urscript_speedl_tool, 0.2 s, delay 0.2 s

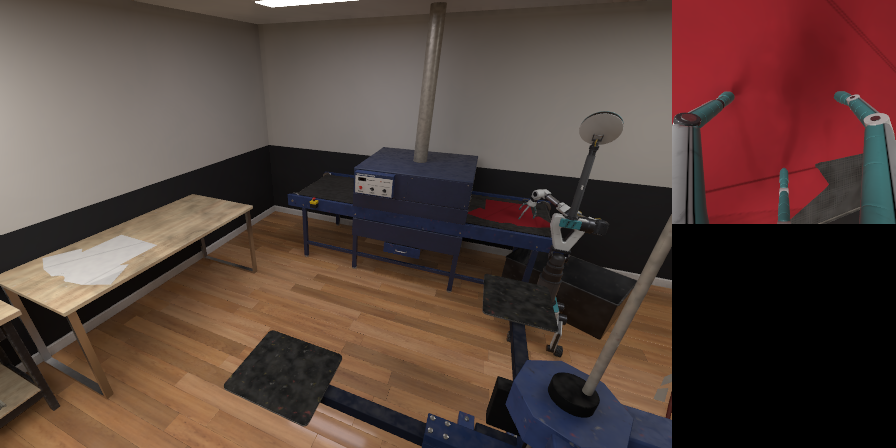R 1969 1373 3028, -4 94 34, 81 -17 56, 168, tips 0 -90 200, 78 45 200, -78 45 200. Base. Camera 2251, 0 44 90, 100 0 0

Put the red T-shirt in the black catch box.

speedl(in_tool([-0.007, -0.005, 0.024, 0.00, 0.00, 0.00]), a=5)
rq_move(30)
set_thumb([0.000, 0.020, 0.000])
set_index([-0.010, -0.008, 0.000])
set_middle([0.011, -0.008, 0.001])
set_base([0.000, 0.000, 0.00])
